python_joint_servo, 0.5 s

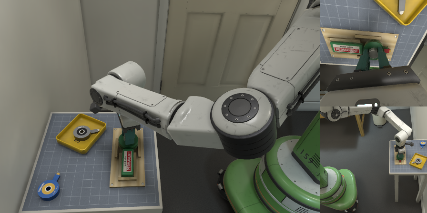R joints -34 67 106 88 -67 -75 119, 757 -132 45, 0 0 -100, 0 -100 0, 27. Torso joints 502. Base. Camera 885 380 674, -29 -67 -68, -94 33 8
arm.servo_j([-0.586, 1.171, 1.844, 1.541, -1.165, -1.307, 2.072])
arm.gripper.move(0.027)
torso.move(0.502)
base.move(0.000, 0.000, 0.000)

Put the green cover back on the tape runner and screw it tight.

arm.servo_j([-0.544, 1.258, 1.937, 1.532, -1.252, -1.210, 2.972])
arm.gripper.move(0.017)
